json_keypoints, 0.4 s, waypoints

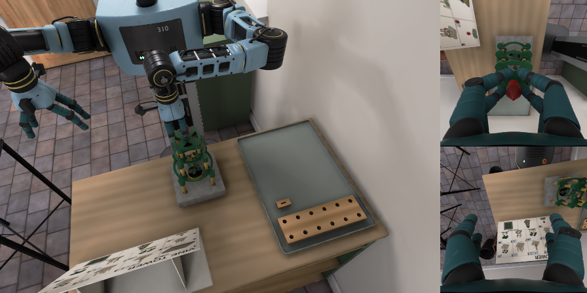R 443 -251 446, 0 0 -100, 0 100 0, 112, tips 19 -66 131, 19 66 131, -19 66 131, -19 -66 131. L 425 34 329, 0 0 -100, -99 -12 0, 5, tips 19 13 128, 19 -8 127, -19 -19 131, -19 19 131. Base. Camera 960 114 951, -59 4 -81, 16 99 -6
{"right": {"points": [443.4, -250.9, 565.5, 443.1, -316.8, 445.5, 443.1, -185.1, 445.5], "thumb": [18.6, -65.9, 131.1], "index": [18.6, 65.8, 131.2], "middle": [-18.6, 65.7, 131.2], "ring": [-18.6, -65.7, 131.2]}, "left": {"points": [424.3, 33.6, 449.5, 412.5, 32.5, 329.4, 437.0, 35.6, 329.5], "thumb": [18.9, 12.5, 128.3], "index": [18.6, -8.3, 127.3], "middle": [-18.6, -19.4, 130.6], "ring": [-18.6, 19.3, 130.5]}, "base": [0.0, 0.0, 0.000]}

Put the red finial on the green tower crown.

{"right": {"points": [443.6, -250.9, 565.5, 443.3, -316.8, 445.5, 443.2, -185.1, 445.4], "thumb": [18.6, -65.8, 131.2], "index": [18.6, 65.7, 131.2]}, "left": {"points": [423.3, 33.3, 437.8, 412.3, 32.5, 317.7, 436.4, 35.3, 317.9], "thumb": [18.9, 12.4, 127.8], "index": [18.6, -7.9, 126.8], "middle": [-18.6, -7.4, 126.2], "ring": [-18.6, 7.5, 126.3]}}
